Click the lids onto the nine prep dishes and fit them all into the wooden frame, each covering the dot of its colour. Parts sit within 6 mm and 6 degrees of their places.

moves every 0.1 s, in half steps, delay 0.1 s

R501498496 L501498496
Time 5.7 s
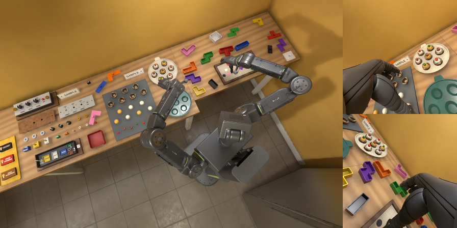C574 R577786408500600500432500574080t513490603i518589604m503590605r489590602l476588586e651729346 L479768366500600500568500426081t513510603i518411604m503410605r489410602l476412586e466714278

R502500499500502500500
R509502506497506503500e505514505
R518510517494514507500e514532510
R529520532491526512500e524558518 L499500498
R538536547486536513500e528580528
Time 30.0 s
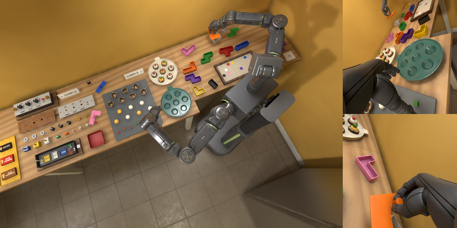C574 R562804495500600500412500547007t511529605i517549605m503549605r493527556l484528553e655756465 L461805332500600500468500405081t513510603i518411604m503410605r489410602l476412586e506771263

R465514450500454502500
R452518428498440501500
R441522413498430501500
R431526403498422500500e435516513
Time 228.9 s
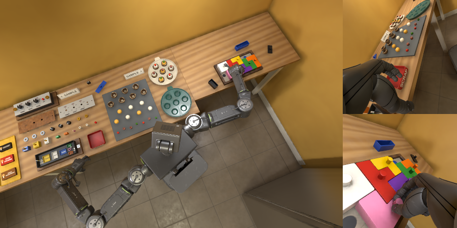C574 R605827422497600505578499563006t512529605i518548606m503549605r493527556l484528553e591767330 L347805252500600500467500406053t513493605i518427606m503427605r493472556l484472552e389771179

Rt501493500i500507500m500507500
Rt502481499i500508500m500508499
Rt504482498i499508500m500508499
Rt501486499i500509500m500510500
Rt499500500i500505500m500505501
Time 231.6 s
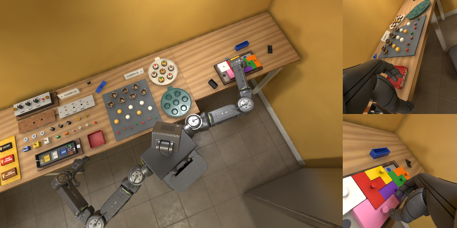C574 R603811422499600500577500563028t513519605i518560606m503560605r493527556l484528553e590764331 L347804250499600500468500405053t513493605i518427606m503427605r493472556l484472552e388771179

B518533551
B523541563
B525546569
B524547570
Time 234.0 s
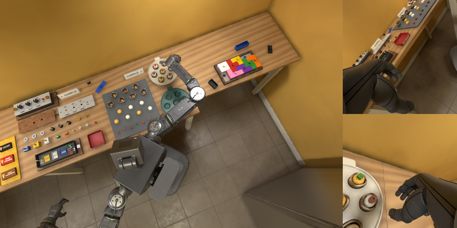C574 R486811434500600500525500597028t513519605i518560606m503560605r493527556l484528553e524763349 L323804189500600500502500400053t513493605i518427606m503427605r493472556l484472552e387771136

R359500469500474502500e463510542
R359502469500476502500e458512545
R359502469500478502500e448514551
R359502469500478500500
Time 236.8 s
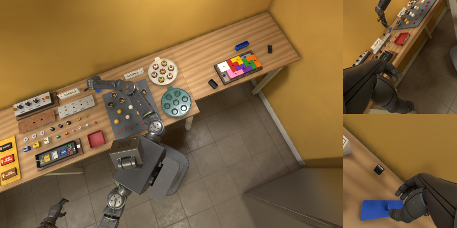C574 R339828404500600500462500592028t513520605i518560606m503560605r493527556l484528553e422772365 L323805189500600500502500400053t513493605i518427606m503427605r493472556l484472552e388771136

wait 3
R504498501
hold
R504498501
hold
R504500501
hold
hold
R504516501
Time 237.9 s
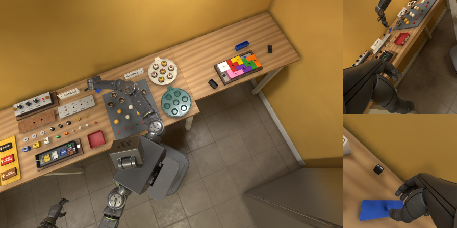C574 R339828404500600500462500592028t513520605i518560606m503560605r493527556l484528553e422772366 L323805189500600500502500400053t513493605i518427606m503427605r493472556l484472552e388771136

R506530500
R504538499
R504534499
R502528500
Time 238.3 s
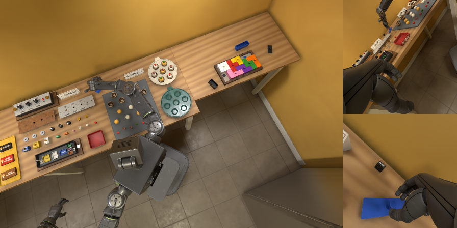C574 R339832404500600500462500592028t513520605i518560606m503560605r493527556l484528553e422774365 L323805189500600500502500400053t513493605i518427606m503427605r493472556l484472552e388771136

R504522501
hold
hold
hold
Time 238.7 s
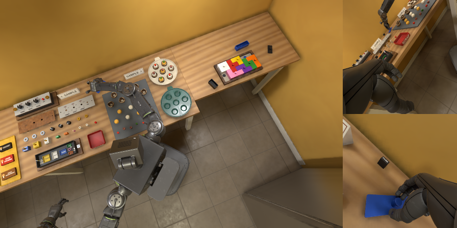C574 R339837404500600500462500592028t513520605i518560606m503560605r493527556l484528553e421776365 L323805189500600500502500400053t513493605i518427606m503427605r493472556l484472552e388771136

hold
Rt500510500i500491500m500490500
hold
Ri500490500m501491500
hold
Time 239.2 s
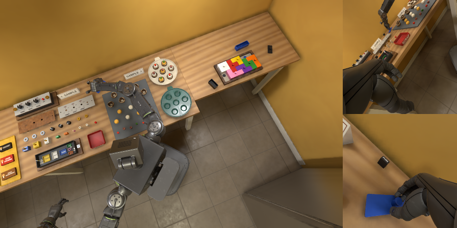C574 R339837404500600500462500592015t513526605i518554606m503553606r493527556l484528553e421777365 L323805189500600500502500400053t513493605i518427606m503427605r493472556l484472552e388771136

Rt499503500i499496499
Rt499504499i499495498m500499500
Rt499506498
Rt500507497i499495497
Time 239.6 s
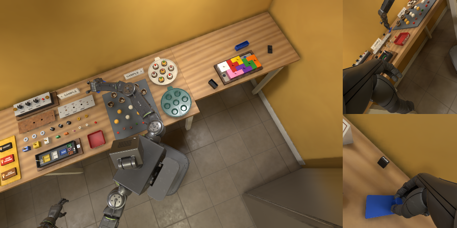C574 R339837404500600500462500592009t512528605i518550606m504550605r493527556l484528553e421776365 L323805189500600500502500400053t513493605i518427606m503427605r493472556l484472552e388771136

Rt501508497i500494497
Rt503509497m500499499
Rt504509497i500492498m500498499
hold
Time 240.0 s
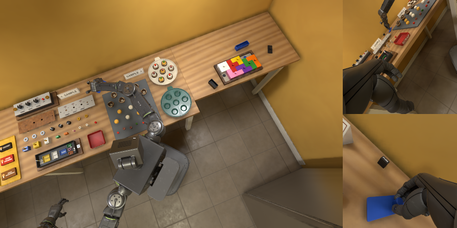C574 R339837404500600500462500592008t511529604i518550605m503550605r493527556l484528553e421776365 L323805189500600500502500400053t513493605i518427606m503427605r493472556l484472552e388771136

hold
R502488500
R502476499
R502450499
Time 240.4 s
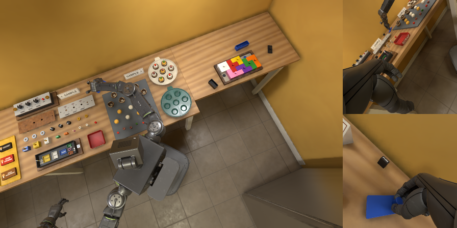C574 R339837404500600500462500592007t513529604i518550606m503549605r493527556l484528553e421776365 L323805189500600500502500400053t513493605i518427606m503427605r493472556l484472552e388771136

R502426499
R502398500
R502380500
R504382501
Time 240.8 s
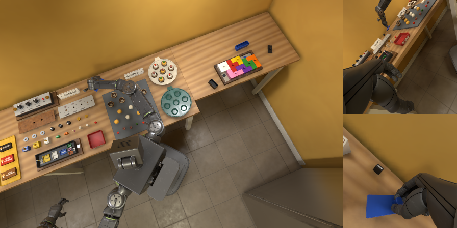C574 R339826404500600500462500592007t513529604i518550606m503549605r493527556l484528553e423772366 L323805189500600500502500400053t513493605i518427606m503427605r493472556l484472552e388771136

R504396501500502500500
R502424499e495462495
R502448499
R502474500
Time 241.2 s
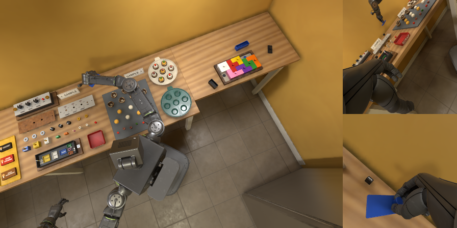C574 R339807404500600500462500593007t513529604i518550606m503549605r493527556l484528553e424764367 L323805189500600500502500400053t513493605i518427606m503427605r493472556l484472552e388771136

R504488501
hold
hold
hold
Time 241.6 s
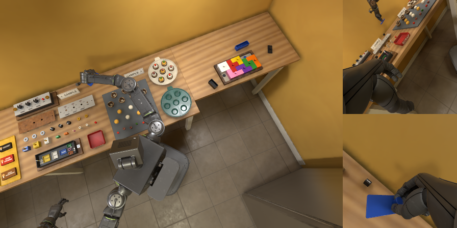C574 R339804404500600500462500593007t513529604i518550606m503549605r493527556l484528553e423762366 L323805189500600500502500400053t513493605i518427606m503427605r493472556l484472552e388771136

B499498499
B497494496
B494488491
B490481486
B486474482
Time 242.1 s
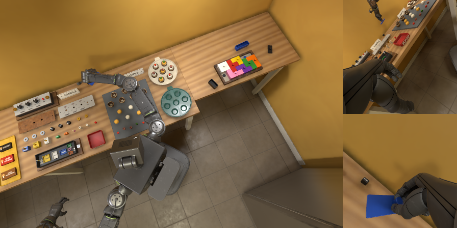C574 R343804406500600500463500593007t513529604i518550606m503549605r493527556l484528553e427762368 L324805192500600500501500400053t513493605i518427606m503427605r493472556l484472552e389771138

B483468478
B480462473
B477457469
B474452465
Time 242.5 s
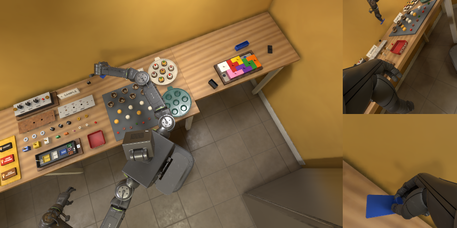C574 R365804421500600500469500595007t513529604i518550606m503549605r493527556l484528553e446762377 L333805208500600500495500400053t513493605i518427606m503427605r493472556l484472552e394771150

B472448462
B469443459
B467440457
B465437455
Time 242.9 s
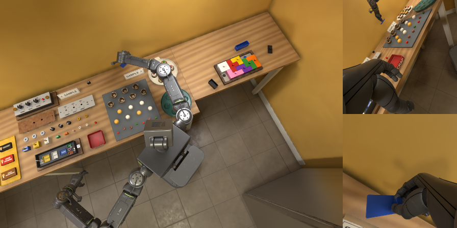C574 R404804442500600500479500598007t513529604i518550606m503549605r493527556l484528553e480762390 L350805234500600500484500401053t513493605i518427606m503427605r493472556l484472552e404771170

B464435453
B464434452
B463433451
B463433451
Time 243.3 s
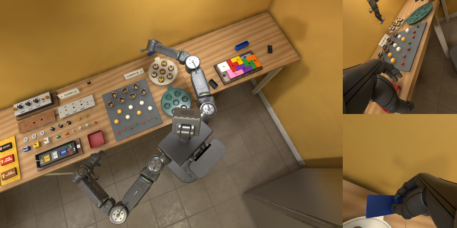C574 R456804463500600500493500600007t513530604i518550606m503549605r493527556l484528553e525762401 L375805263500600500471500404053t513493605i518427606m503427605r493472556l484472552e420771193

B463433451
B464435453
B464437454
B466439456
